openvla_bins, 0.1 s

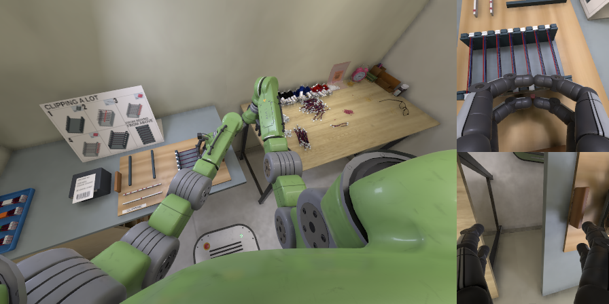R 84 -96 772, -24 58 78, -92 14 -38, 126, tips 19 -78 144, 18 79 144, -18 78 144, -18 -79 144. L -141 10 762, -64 49 59, -16 -84 52, 0, tips 18 7 130, 18 -6 130, -18 -8 130, -18 9 131. Base. Camera 710, 0 -53 -85

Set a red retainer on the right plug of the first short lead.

127 129 128 128 128 128 255 128 128 128 128 128 128 128 128 128 128 128 128 127 128 128 128 128 128 0 128 128 128 128 128 128 128 128 128 128 128 128 128 128 128
